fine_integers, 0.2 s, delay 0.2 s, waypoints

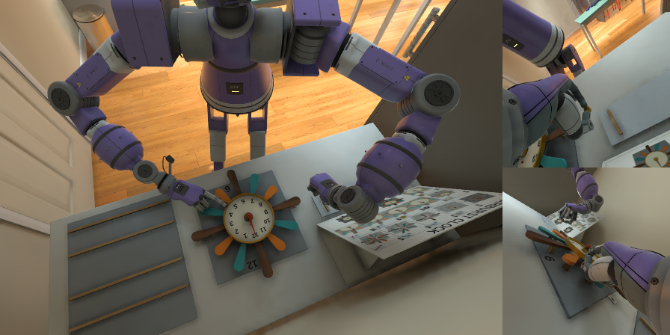R 355 -85 18, 21 48 -85, 35 78 52, 0, tips 33 78 95, 29 110 121, 5 40 64, -10 37 58. L 333 275 68, 0 0 -100, 94 35 0, 2, tips 17 -34 106, 18 -57 108, 7 -44 67, -10 -41 60. Base. Camera 624 34 785, -48 3 -88, 0 100 3
35538,-8490,1800,6190,28531,8076,0,3293,7800,9476,2874,10987,12110,547,3998,6426,-972,3717,5825,33260,27533,6750,-17963,-25766,-34,167,1722,-3373,10643,1839,-5721,10797,680,-4358,6687,-1006,-4145,5974,0,0,0

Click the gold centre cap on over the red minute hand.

35673,-8193,1270,6230,28703,7666,0,3255,7783,9463,2789,11398,11931,550,4000,6417,-975,3719,5816,36616,16627,7301,-17969,-25811,67,37,1773,-3570,10515,1839,-5451,10675,674,-4356,6730,-1004,-4148,5966,0,5,0
